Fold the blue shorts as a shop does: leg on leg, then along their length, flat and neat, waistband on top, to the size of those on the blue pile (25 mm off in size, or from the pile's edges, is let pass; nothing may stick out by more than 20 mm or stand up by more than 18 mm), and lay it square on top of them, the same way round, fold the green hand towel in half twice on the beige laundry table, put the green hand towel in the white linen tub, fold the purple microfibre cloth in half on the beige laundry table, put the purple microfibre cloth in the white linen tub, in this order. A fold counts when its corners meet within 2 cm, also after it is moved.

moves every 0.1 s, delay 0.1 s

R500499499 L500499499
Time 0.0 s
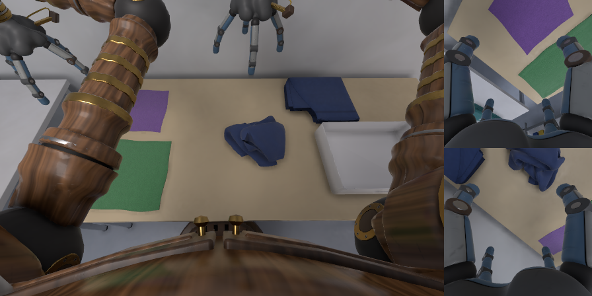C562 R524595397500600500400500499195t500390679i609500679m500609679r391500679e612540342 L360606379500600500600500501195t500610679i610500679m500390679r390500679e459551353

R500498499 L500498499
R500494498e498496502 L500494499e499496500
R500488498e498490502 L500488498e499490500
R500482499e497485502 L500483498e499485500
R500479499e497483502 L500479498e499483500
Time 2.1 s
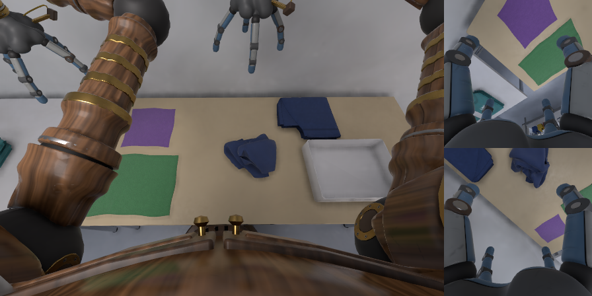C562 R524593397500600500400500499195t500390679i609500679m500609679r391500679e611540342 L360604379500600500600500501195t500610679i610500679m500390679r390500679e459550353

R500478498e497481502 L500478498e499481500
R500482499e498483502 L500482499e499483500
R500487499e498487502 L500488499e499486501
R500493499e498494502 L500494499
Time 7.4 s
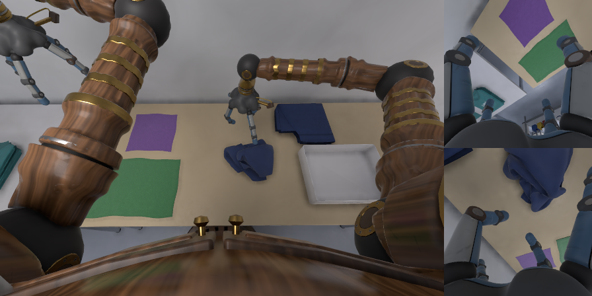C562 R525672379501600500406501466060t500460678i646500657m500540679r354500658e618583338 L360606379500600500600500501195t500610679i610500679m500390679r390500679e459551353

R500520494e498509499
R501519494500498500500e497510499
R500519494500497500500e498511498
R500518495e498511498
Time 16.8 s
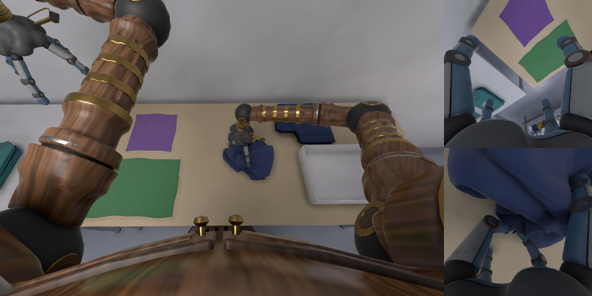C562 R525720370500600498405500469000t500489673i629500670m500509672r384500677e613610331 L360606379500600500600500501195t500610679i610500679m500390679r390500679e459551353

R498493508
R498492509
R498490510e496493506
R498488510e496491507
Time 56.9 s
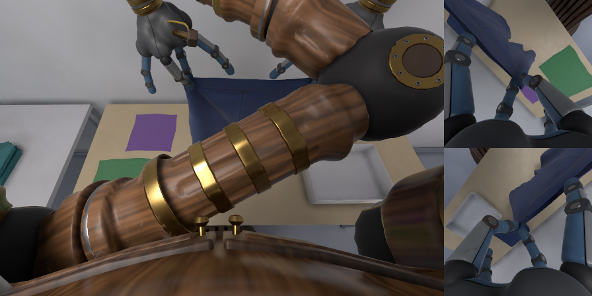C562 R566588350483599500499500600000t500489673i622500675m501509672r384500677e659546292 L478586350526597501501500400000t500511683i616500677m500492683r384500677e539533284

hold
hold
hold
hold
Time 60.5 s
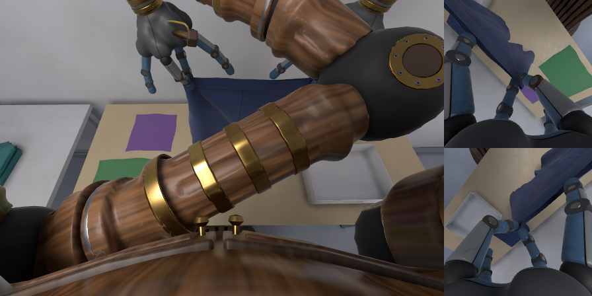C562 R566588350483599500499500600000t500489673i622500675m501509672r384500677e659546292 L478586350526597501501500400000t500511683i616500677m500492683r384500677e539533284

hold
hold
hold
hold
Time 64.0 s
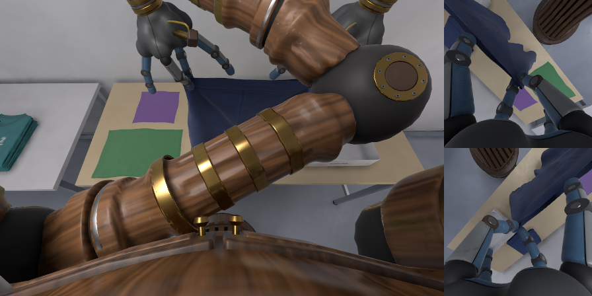C562 R566588350483599499499500600000t500489673i622500675m501509672r384500677e659545295 L478586349526597500501500400000t500511683i616500677m500492683r384500677e539538289

B436500500
B440500500
B445500500
B452500500
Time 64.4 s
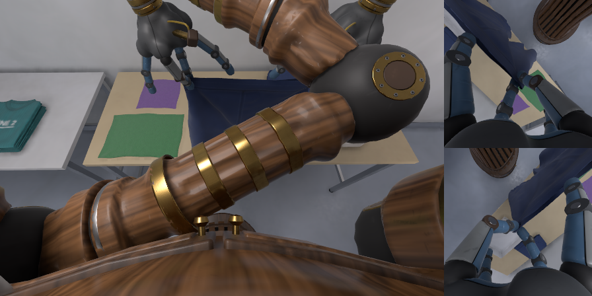C562 R566588351483599500499500600000t500489673i622500675m501509672r384500677e659546296 L478586350526597501502500400000t500511683i616500677m500492683r384500677e539538290

B459500500
B468500500
B477500500
B486500500
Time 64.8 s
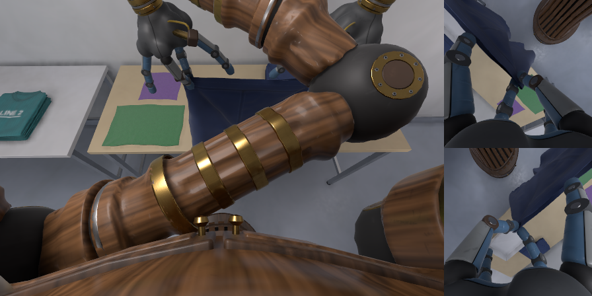C562 R566588351483599500499500600000t500489673i622500675m501509672r384500677e659546295 L478586350526597501502500400000t500511683i616500677m500492683r384500677e539538289

hold
hold
B500500500
hold
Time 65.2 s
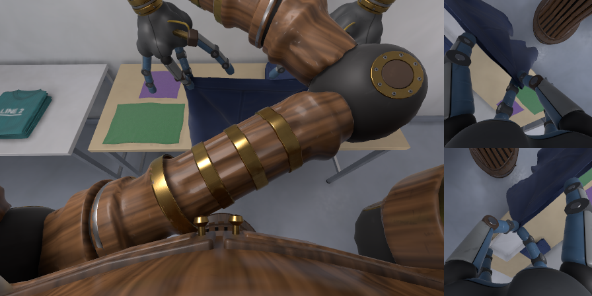C562 R566588351483599499499500600000t500489673i622500675m501509672r384500677e659546293 L478586350526597500502500400000t500511683i616500677m500492683r384500677e539538286

L499498495
hold
hold
hold
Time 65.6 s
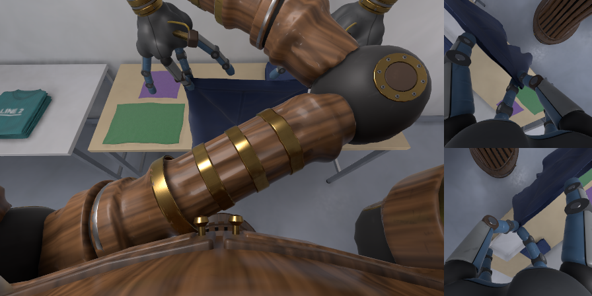C562 R566588350483599500499500600000t500489673i622500675m501509672r384500677e659546292 L478586349526597501501500400000t500511683i616500677m500492683r384500677e539538286

hold
hold
hold
hold
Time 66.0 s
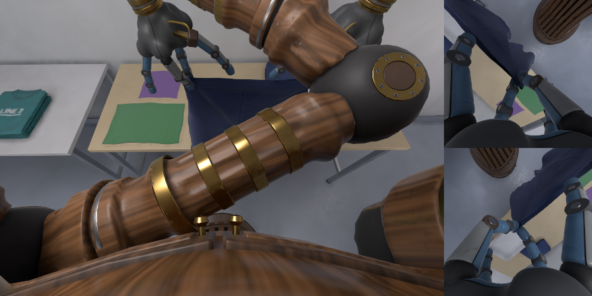C562 R566588350483599499499500600000t500489673i622500675m501509672r384500677e659546292 L478586350526597500502500400000t500511683i616500677m500492683r384500677e539538286

hold
hold
hold
hold
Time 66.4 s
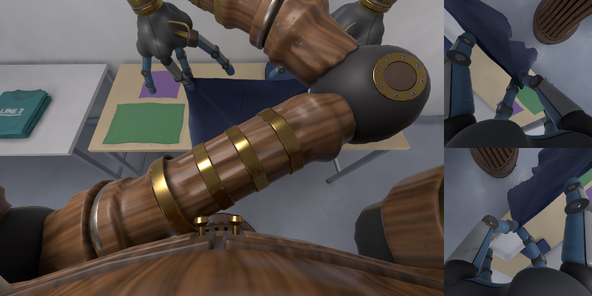C562 R566588350483599500499500600000t500489673i622500675m501509672r384500677e659546292 L478586350526597500501500400000t500511683i616500677m500492683r384500677e539538286

hold
hold
hold
hold
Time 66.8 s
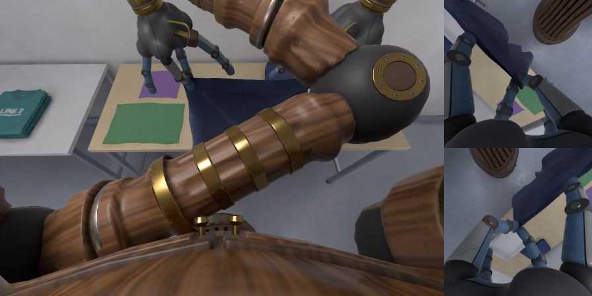C562 R566588350483599500499500600000t500489673i622500675m501509672r384500677e659546292 L478586350526597500502500400000t500511683i616500677m500492683r384500677e539538286

hold
hold
hold
hold
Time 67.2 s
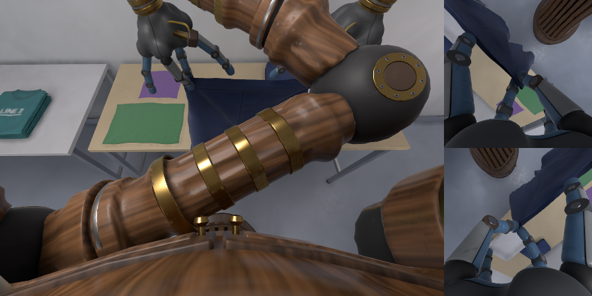C562 R566588350483599500499500600000t500489673i622500675m501509672r384500677e659546292 L478586350526597500501500400000t500511683i616500677m500492683r384500677e539538286

hold
hold
hold
hold
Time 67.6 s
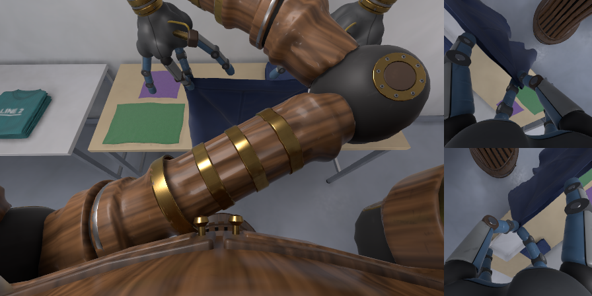C562 R566588350483599500499500600000t500489673i622500675m501509672r384500677e659546292 L478586350526597500501500400000t500511683i616500677m500492683r384500677e539538286

hold
hold
hold
hold
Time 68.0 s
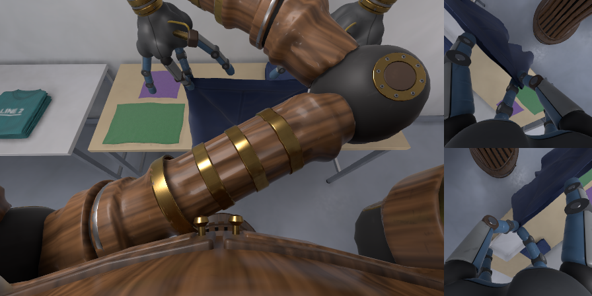C562 R566588350483599500499500600000t500489673i622500675m501509672r384500677e659546292 L478586350526597500501500400000t500511683i616500677m500492683r384500677e539538286

hold
hold
hold
hold
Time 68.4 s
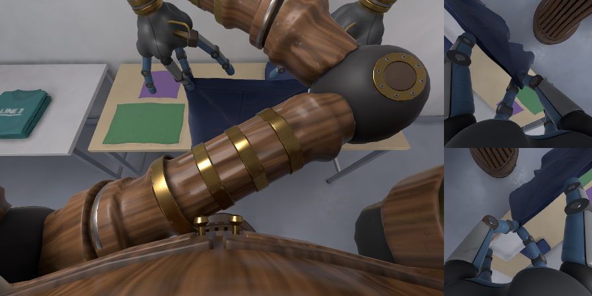C562 R566588350483599500499500600000t500489673i622500675m501509672r384500677e659546292 L478586350526597500501500400000t500511683i616500677m500492683r384500677e539538286

hold
hold
hold
hold
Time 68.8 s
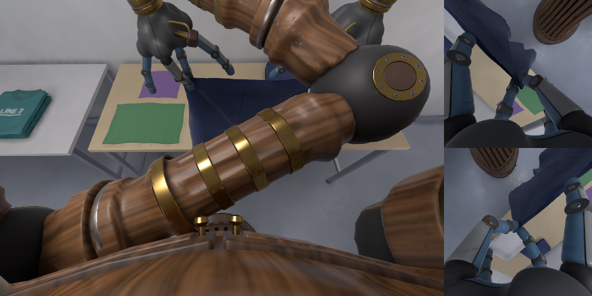C562 R566588350483599500499500600000t500489673i622500675m501509672r384500677e659546292 L478586350526597500501500400000t500511683i616500677m500492683r384500677e539538286

hold
hold
hold
hold
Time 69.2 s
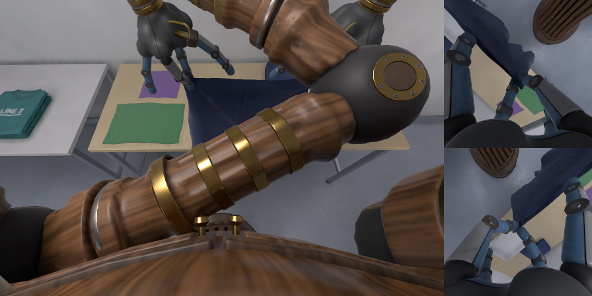C562 R566588350483599500499500600000t500489673i622500675m501509672r384500677e659546292 L478586350526597500501500400000t500511683i616500677m500492683r384500677e539538286

hold
hold
hold
hold
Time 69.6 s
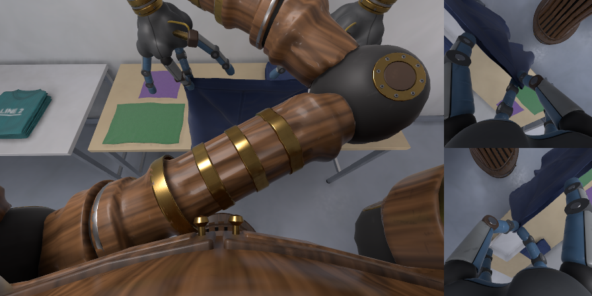C562 R566588350483599500499500600000t500489673i622500675m501509672r384500677e659546292 L478586350526597500501500400000t500511683i616500677m500492683r384500677e539538286

hold
hold
hold
hold
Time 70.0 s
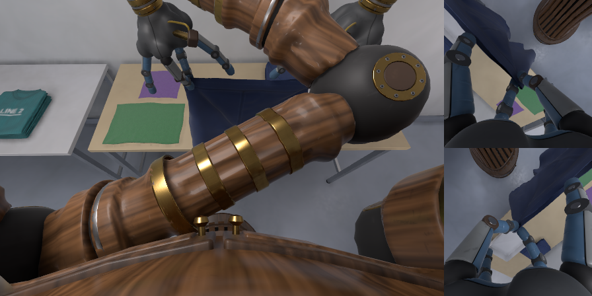C562 R566588350483599500499500600000t500489673i622500675m501509672r384500677e659546292 L478586350526597500501500400000t500511683i616500677m500492683r384500677e539538286

hold
hold
hold
hold
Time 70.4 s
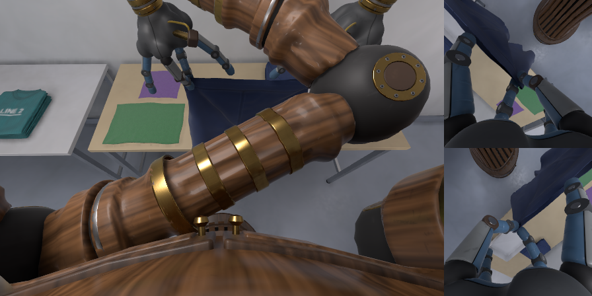C562 R566588350483599500499500600000t500489673i622500675m501509672r384500677e659546292 L478586350526597500501500400000t500511683i616500677m500492683r384500677e539538286

hold
hold
hold
hold
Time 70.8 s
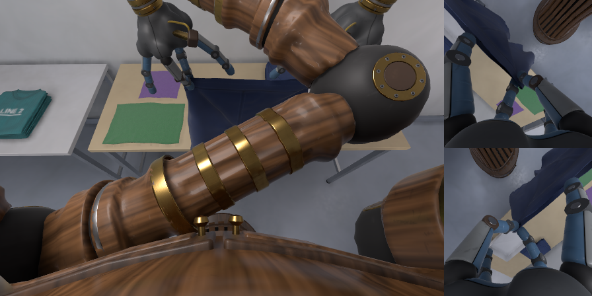C562 R566588350483599500499500600000t500489673i622500675m501509672r384500677e659546292 L478586350526597500501500400000t500511683i616500677m500492683r384500677e539538286

hold
hold
hold
hold
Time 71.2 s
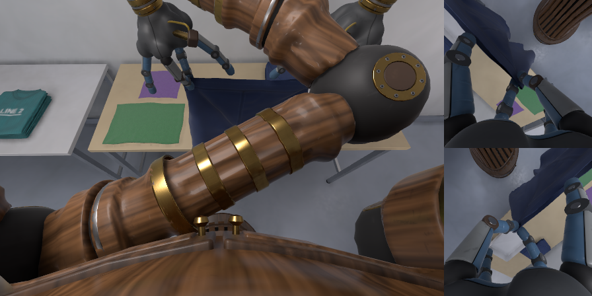C562 R566588350483599500499500600000t500489673i622500675m501509672r384500677e659546292 L478586350526597500501500400000t500511683i616500677m500492683r384500677e539538286

hold
hold
hold
hold
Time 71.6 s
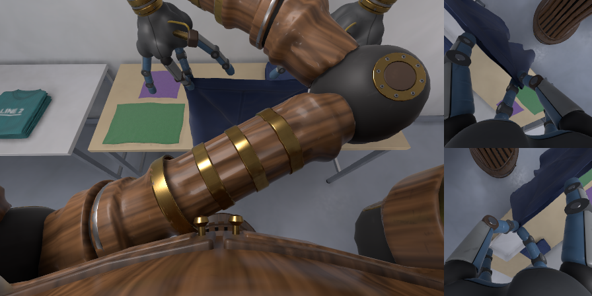C562 R566588350483599500499500600000t500489673i622500675m501509672r384500677e659546292 L478586350526597500501500400000t500511683i616500677m500492683r384500677e539538286

R498506498 L498507497500500501500e501495495
R498515497500500499500 L498515497e502489490
R499520497 L498519497500500501500e501487490
R499520497500500499500 L497520497500500502500e503497492
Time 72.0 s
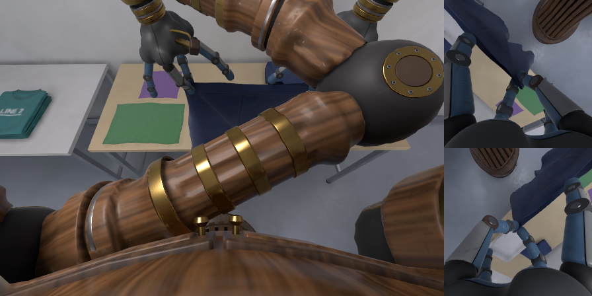C562 R566593350484599499499501600000t500489673i622500675m501509672r384500677e659547292 L478591349525597500501500400000t500511683i616500677m500492683r384500677e539536284

R498521498501500499500 L498521497501500502500e503501493
R498522498501500499500 L498523498501500502500e503507496
R499523498500500498500 L497523498500500502500e504511498
R499524498 L497524498500500503500e503508497
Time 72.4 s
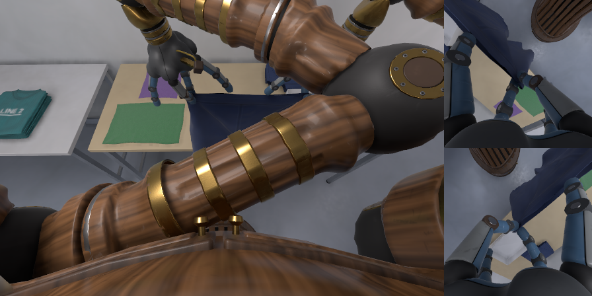C562 R566603350485599500499500600000t500489673i622500675m501509672r384500677e660552292 L477601349522598500501500400000t500511683i616500677m500492683r384500677e540535281

R498526498 L497526498e502501496
R498526498501500499500 L498527498500500502500e501502498
R499527498501500498500 L498527498e503510500
R499528498 L497527498501500502500e503517501
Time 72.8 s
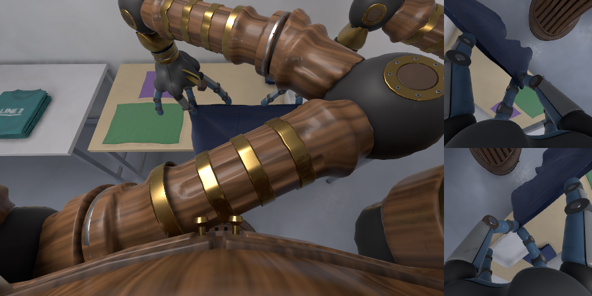C562 R565615350487599500499500600000t500489673i622500675m501509672r384500677e660558293 L477613349519598500501500400000t500511683i616500677m500492683r384500677e541537280

R498529499500500499500 L497529499
R498529499 L498530499500500501500
R499530500501500499500 L497531500500500501500
R499531501501500498500 L497531501
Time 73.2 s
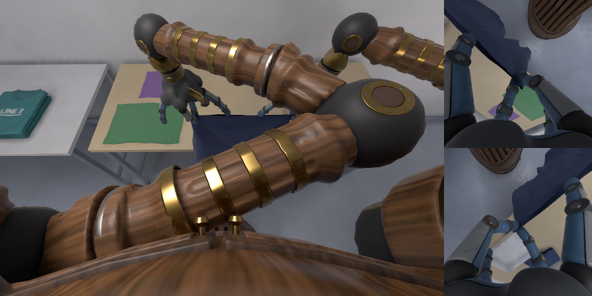C562 R565629350488599499499501600000t500489673i622500675m501509672r384500677e659566293 L476627349517599500501500400000t500511683i616500677m500492683r384500677e542545281

R498532502e498516502 L497532502501500501500e500520505
R498533503e497516502 L497533504e499520507
R499533504500500499500e497518502 L496533505500500501500e500529507
R499532506e496518503 L497532506e498534504
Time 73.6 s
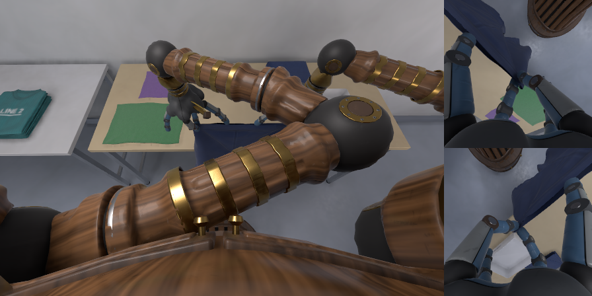C562 R565644351490599499499501600000t500489673i622500675m501509672r384500677e658574294 L476642351516599500501500400000t500511683i616500677m500492683r384500677e542554283

R499532507501500499500e495518503 L497532507501500501500
R499532507501500498500e494519504 L497532507
R499531508e493518505 L498531507500500501500
R499530509e493514506 L498530509
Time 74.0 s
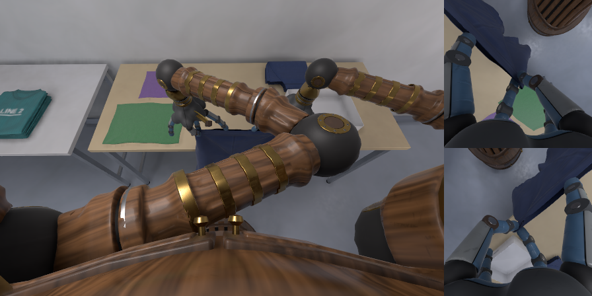C562 R565659355491600499499501600000t500489673i622500675m501509672r384500677e656582296 L475657354514599500501500400000t500511683i616500677m500492683r384500677e541566285

R499530511501500498500 L497530512501499502500
R499530515501500497500 L498531514501500502500
R500530518 L498530517501500502500
R499529520501500498500 L498530520501500502500
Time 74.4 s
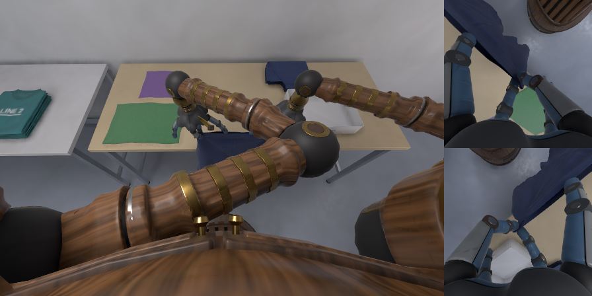C562 R565673361494600499499501600000t500489673i622500675m501509672r384500677e652588299 L476671360512599500501500400000t500511683i616500677m500492683r384500677e539576288

R499528522501500497500 L498528522501500503500e490519512
R499526524501500497500 L498526523500500503500e489516514
R499524525501500497500 L497524524500500502500e488517515
R499521525501500497500 L497521525501500502500e488516515
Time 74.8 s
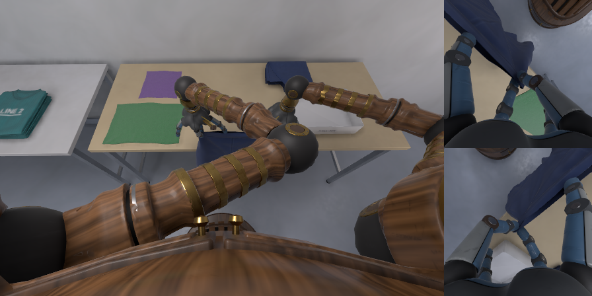C562 R565686371497600499499501600000t500489673i622500675m501509672r384500677e646594306 L476684370508600499502499400000t500511683i616500677m500492683r384500677e536584293

R499518525501500497500 L497518525501500502500e488513515
R499514525501500497500 L498514525501500502500e487511516
R499512525 L497512525501500502500e487509516
R499511525501500498500 L497511525
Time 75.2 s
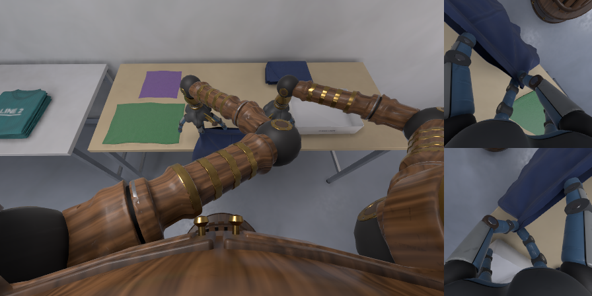C562 R565694382501600499499501600000t500489673i622500675m501509672r384500677e639597313 L476692381505600499502499400000t500511683i616500677m500492683r384500677e531589299

R499510526501500497500e482502518 L497510526501500501500
R499509527e480502519 L497509526501500502500
R499507527501500498500e481501517 L497508526
R500507527501500498500e480502517 L497507527501500501500
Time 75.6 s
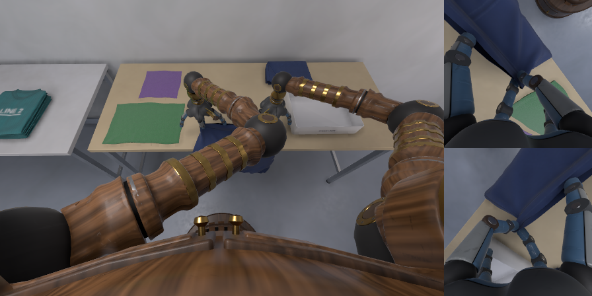C562 R565699393503600499499501600000t500489673i622500675m501509672r384500677e632599320 L476697392503600499502499400000t500511683i616500677m500492683r384500677e525593306

R500506527501500498500e479502517 L496506527501500501500
R499505526501500498500e479502516 L496506526
R499503526501500498500e478501516 L497504525501500501500
R500502526501500498500e478501516 L497503525
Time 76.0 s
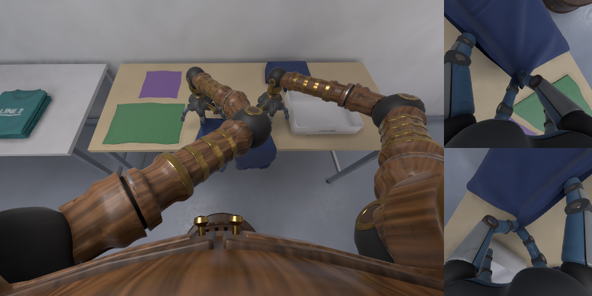C562 R564703404505600499499501600000t500489673i622500675m501509672r384500677e624599327 L475701404502600499502499400000t500511683i616500677m500492683r384500677e518595314

R500501525502500498500e479500515 L497501524501501501500
R499501524502500498500e478499515 L496501523
R499499523501500498500 L496499523501500501500
R500498521501500498500i499499500 L496499520
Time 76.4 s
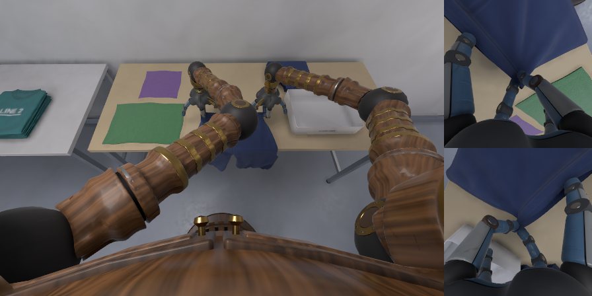C562 R564705415508600499499501600000t500489673i622501675m501509672r384500677e616599333 L475702415501600499501499400000t500511683i616500677m500492683r384500677e510597321

R500498513 L497498511
Ri498499501 L497498503
Ri496500502
hold
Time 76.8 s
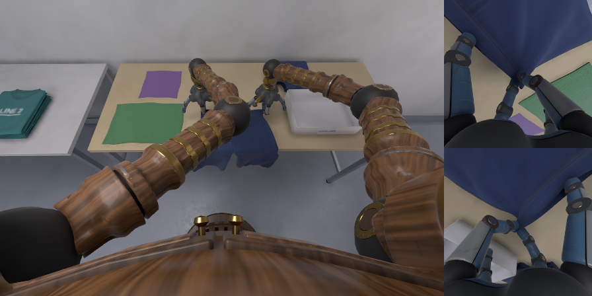C562 R564705419509600499499501600000t500489673i621500675m501509672r384500677e611599336 L476702419500600500502500400000t500511683i616500677m500492683r384500677e506597324

hold
hold
hold
hold
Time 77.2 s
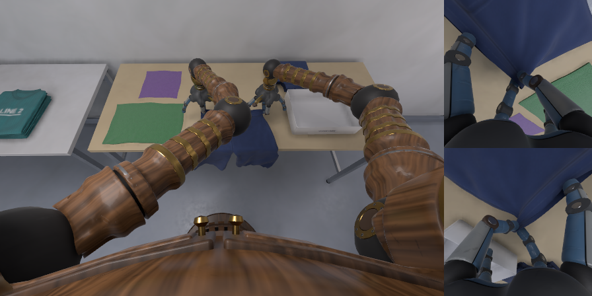C562 R564705420509600500499500600000t500489673i620501676m501509672r384500677e611599336 L476702419500600500502500400000t500511683i616500677m500492683r384500677e506597324

hold
R501497499
hold
hold
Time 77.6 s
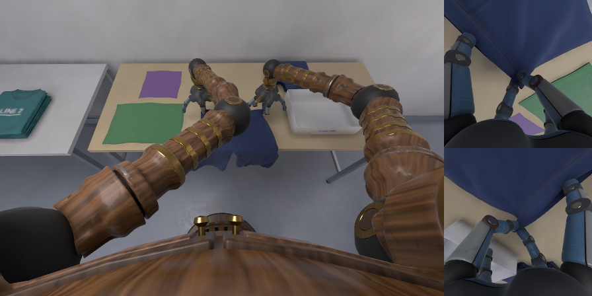C562 R564705419509600500499500600000t500489673i620501676m501509672r384500677e611599336 L476702419500600500502500400000t500511683i616500677m500492683r384500677e506597324

hold
hold
hold
hold
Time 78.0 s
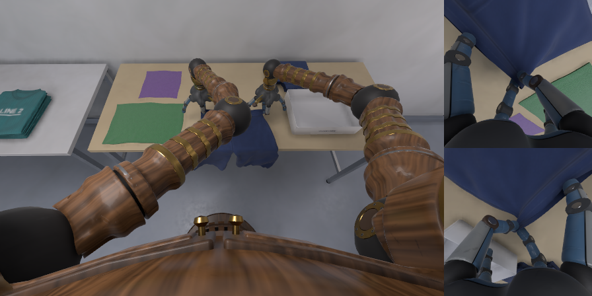C562 R564705419509600500499500600000t500489673i620501676m501509672r384500677e611599336 L476702419500600500502500400000t500511683i616500677m500492683r384500677e506597324

hold
hold
hold
hold
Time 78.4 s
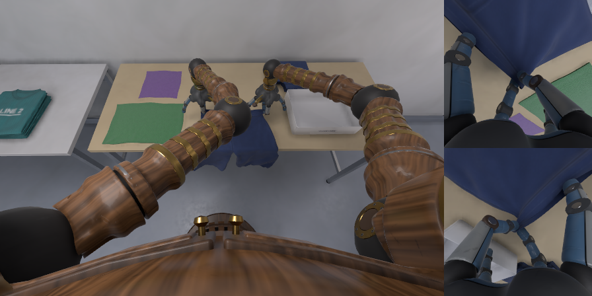C562 R564705419509600500499500600000t500489673i620501676m501509672r384500677e611599336 L476702419500600500502500400000t500511683i616500677m500492683r384500677e506597324

hold
hold
hold
hold
